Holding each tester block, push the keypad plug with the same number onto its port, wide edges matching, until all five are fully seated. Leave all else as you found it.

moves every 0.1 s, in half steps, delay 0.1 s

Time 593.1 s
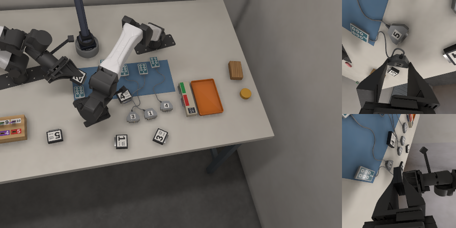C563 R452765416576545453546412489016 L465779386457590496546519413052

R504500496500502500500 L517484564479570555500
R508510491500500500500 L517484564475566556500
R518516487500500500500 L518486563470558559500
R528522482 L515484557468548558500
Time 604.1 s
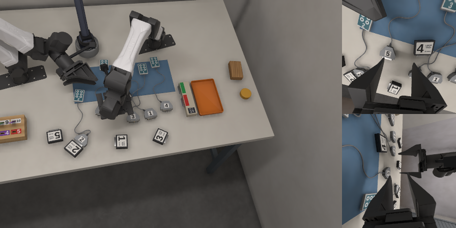C563 R465771416568529433523404482040 L480779402489599507595509531071

L552518576520468494500
L540530556
L530530538501494499500
L519520523499498499500
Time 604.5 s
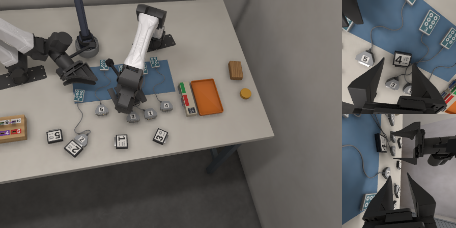C563 R465771416568529433523404482040 L489783414491598517588500548071

hold
hold
hold
L503510503500500500500
L502522504503500503500
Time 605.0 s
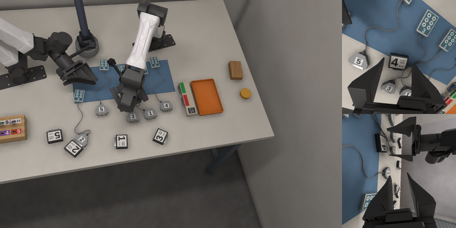C563 R465771416568529433523404482040 L490785416491598517588500548071

L500534503
L499544501
L499550504504498501500
L500548506
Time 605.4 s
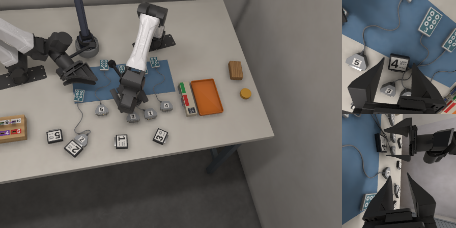C563 R465772416568529433523404482040 L490789416490598517588501548071

L502536504
L501522501
hold
hold
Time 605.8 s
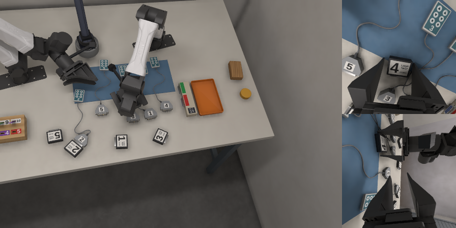C563 R465772416568529433523404482040 L490794416490598518587500548071

L500510503504500501460
L500510503504500501460
L500510503503500500460
L500506500501500501460
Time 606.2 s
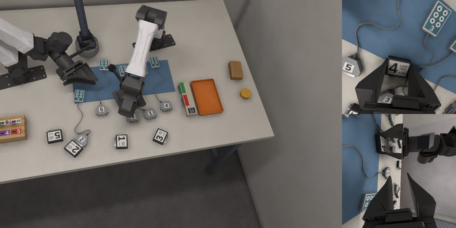C563 R465772416568529433523404482040 L490794417490598519588500548055

L501508501501500501490
L501508501501500501490
L501508501501500501490
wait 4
L499498507510500507500
L495488514522500512500
L488476530539502520500
L485464540549502526500
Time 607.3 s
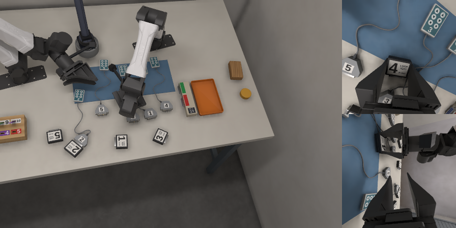C563 R465772416568529433523404482040 L490794418487596523588500548054

L494450557545500528500
L508442568536498523500
L528442573523498513500
L542444575512498505500
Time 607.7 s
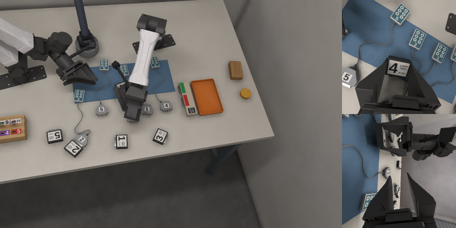C563 R465772416568529433523404482040 L489787426475585546588500548054

L545444566501492499500
R501502501 L539450547497484494500
R519498506500496497500 L526462510491464489500
R543492513500492494500 L513474474487444485500
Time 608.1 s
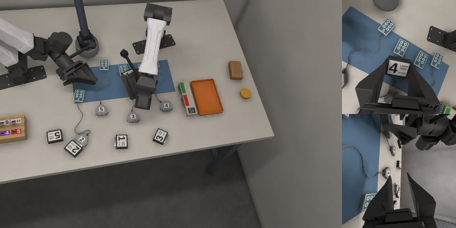C563 R465772416568529433523404482040 L496779436473584547586499551054

R580488522498482490500 L505486439482426484500
R612484530495476487500 L500492418480418484500
R623490526494474486500 L498494414481418488500
R617498521492476488500 L498492422484426494500
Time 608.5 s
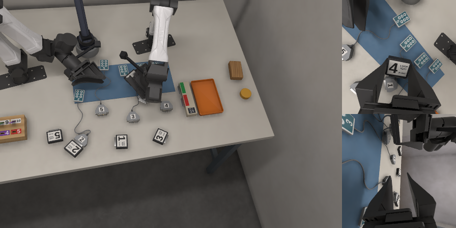C563 R476772419574526438522404485040 L497777428467590528562498579054

R594504508494482492500 L498490443489444498500
R568506497496490496500 L496490463492464500500
R542504493
R524502495499498499500
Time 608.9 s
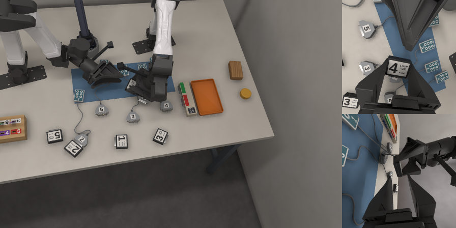C563 R491771421582520446518402491040 L497777418465593511533501594054

hold
hold
hold
R514498494500500497495
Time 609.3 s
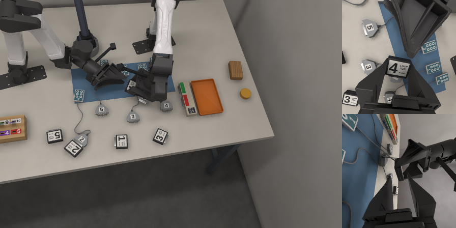C563 R494772421582520447518402491040 L497776416465593508529502596054

R524502489500500497490
R535506480
R544508476
R548506471
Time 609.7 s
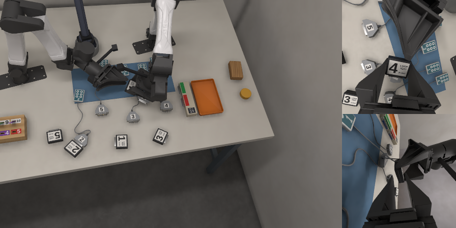C563 R496773419582520447518402491030 L497776416465593508529502596054

R547506473500502500500
R536502479
R525502488
R514504494
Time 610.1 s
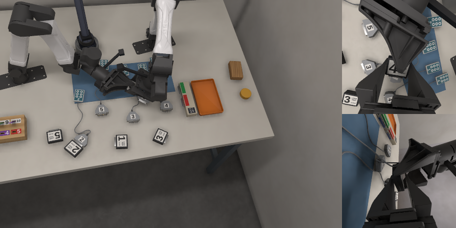C563 R503774415582519446517402491030 L497776416465593508529502596054

hold
hold
R506506497499500501470
hold
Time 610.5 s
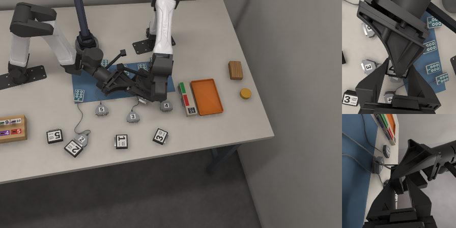C563 R504774415582519446516402491030 L497776416465593508529502596054

hold
hold
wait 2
L497494500499496504519
hold
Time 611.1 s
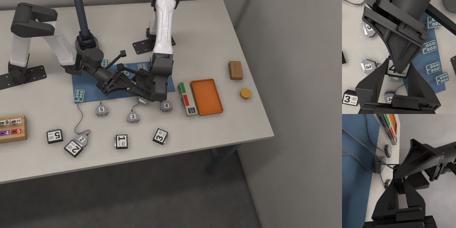C563 R504775415582520446518402491016 L497776416465593508529502596054

hold
hold
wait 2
R499496504 L503492497499500501500
R486492512 L514492497500502500500
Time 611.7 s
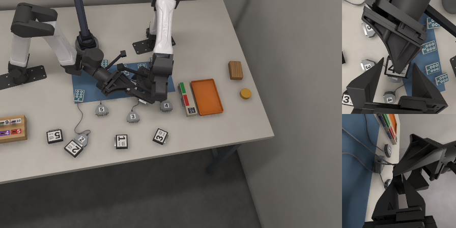C563 R504775415582520446518402491016 L497776416464593508528502596073

R472488515501500496500 L522486493500502497500
R460484520 L531478488
R462480517 L528480488
R474476511 L521486489
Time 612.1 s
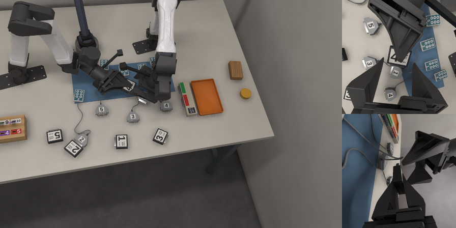C563 R500776417581521446519402491016 L500774416465593508529502596073

R485478505
L507498495
hold
hold
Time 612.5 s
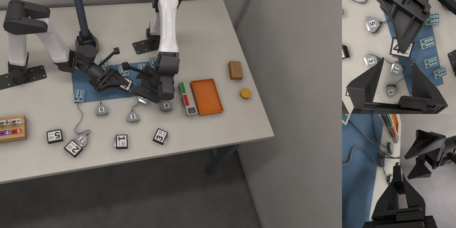C563 R497775418582520446519402491016 L502772415465593509529502596073

hold
L510494493
R500482500501500496500 L517488488497504497500
R504478490496498499500 L529480478483516492500
R508476480487492505500 L539474473468530487500
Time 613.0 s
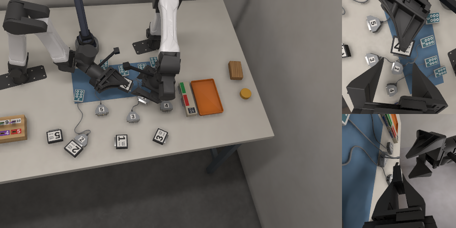C563 R497774417582520446519402491016 L503771414466594508530503595073

R512470470468480520500 L549482477457548479500
R511460461449468532500 L553488484448560474500
R516450463425452540500 L555488485444568467500
R519448468411442543500 L553490487442570463500
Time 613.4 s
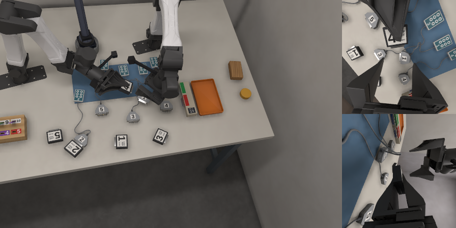C563 R498772413585523453533407514016 L510769411477597493556519580073

R520454472401436542500 L555494488446568455500
R520460472397434538500 L556494487449566452500
R522470471394432532500 L555492488451562449500
R523476469392430525500 L553492487456560448500
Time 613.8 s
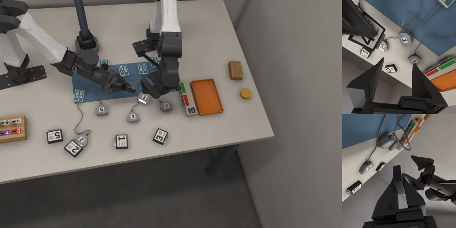C563 R500768409592526471539437567016 L518768409491595471584523549073

R524480471392428517500 L555502488461548451500
R523490472391428508500 L556518487470538456500
R519506477391428503500 L551544490482526472500
R512520481389430496500 L542566493492516485500
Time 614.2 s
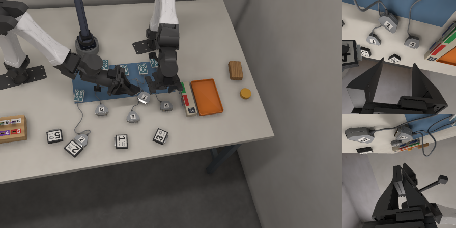C563 R504766405596527497502505600016 L529769406506586449599502516073

R511524485390430486500 L542578496
R511518488390430477500 L537584496
R507522493393430469500 L530576500
R501528499395432463500 L521560503
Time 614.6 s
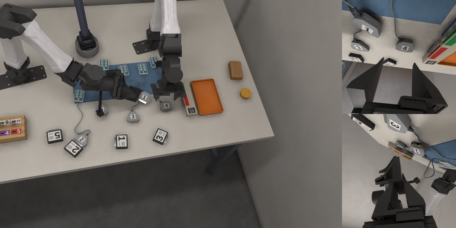C563 R505769403595526517470558576016 L535779404508584446599498512073

R500532503405438458500 L512536505
R499526504413444455500
R503512503435458461500
R504500501455472472500 L502512504
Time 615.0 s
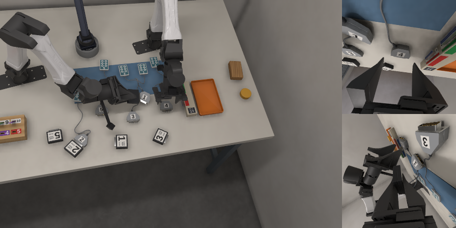C563 R506774403589521540472595513016 L537786404508584446599498512073

R504496498475486483500
R506492497
hold
hold
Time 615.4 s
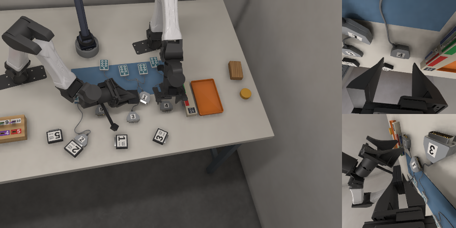C563 R506774403587520545479598498016 L538786405508584446599498512073

L502518504
L503528503
L504540504503500500500
L504546504
L505540507503500500500
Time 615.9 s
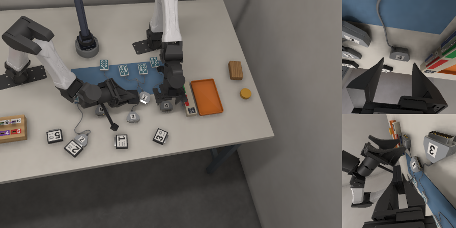C563 R506774403587520545479598498016 L538789405508584447599498512073

L506530505
hold
hold
hold
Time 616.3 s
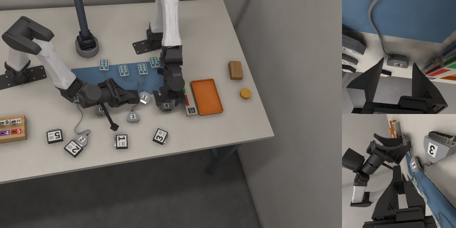C563 R506774403587520545479598498016 L539793405508584447599498512073

L500510506503500500460
L500510506503500500460
L500510506503500500460
L500510506503500500460
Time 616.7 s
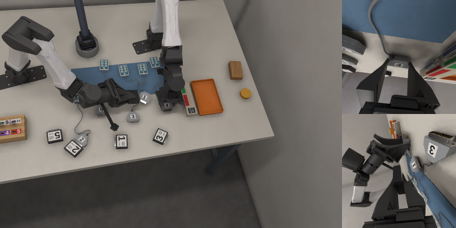C563 R506774403587520545479598498016 L538793405509584447599498512052

L502510504503500500490
L502510504503500500490
L500510506503500500490
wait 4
L496488502500500500500
L490466496497502500500
L483442498499506499500
L477424495499516499500
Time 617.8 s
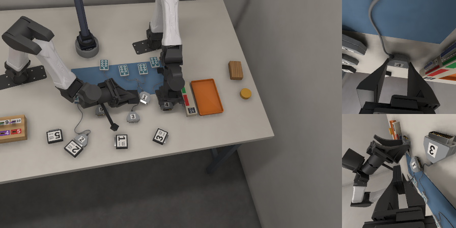C563 R506774403587520545479598498016 L538792406508585448599498512052

L480430495506534497500
L487452499514552497500
L487470502520572499500
L483484503520588502500
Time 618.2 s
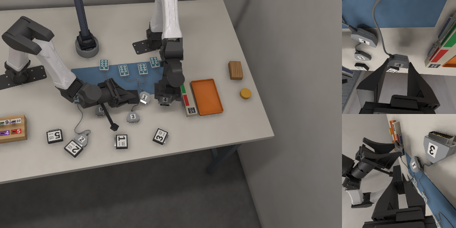C563 R506774403587520545479598498016 L535783406499588452599496491052

L483492506514594508500
R507492498 L483494509509594511500
R514494505498498496500 L485492508499592516500
R520496513501500499500 L485490505489590520500
